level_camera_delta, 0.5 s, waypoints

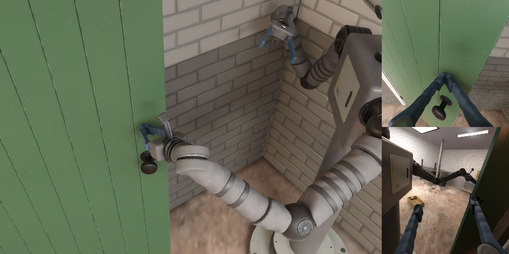R 351 774 1215, -23 7 -97, -91 -36 19, 124. L -118 775 777, -55 35 76, 83 9 55, 0. Camera 1934, 2 70 71, 100 -2 0

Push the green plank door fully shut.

R500500500 L478500622499492503500
